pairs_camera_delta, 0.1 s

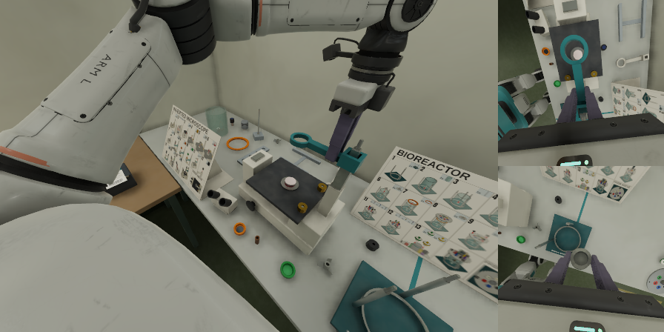R 435 210 199, 0 74 67, 81 39 -44, 50. L 208 -32 403, 0 74 67, 73 -45 51, 19. Base. Head 36 42. Camera 1364, 0 -74 -67

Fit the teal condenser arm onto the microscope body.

R: position x=+0 y=+0 z=+0 grip=-9 | L: position x=+0 y=+4 z=+3 grip=-19
